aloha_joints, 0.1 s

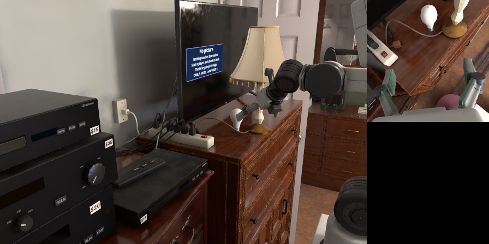R joints 3 -39 90 -33 56 50, 396 -130 1371, 53 -48 -69, -67 -74 0, 126. Torso joints 419. Base. Camera 44 906 1693, 52 -80 -30, -84 -54 -2
[0.045, -0.675, 1.570, -0.581, 0.981, 0.869, 1.00, 0.419, 0.000, 0.000, 0.000]

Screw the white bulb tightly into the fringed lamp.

[0.074, -0.657, 1.595, -0.583, 0.953, 0.850, 0.94, 0.419, 0.000, 0.000, 0.000]
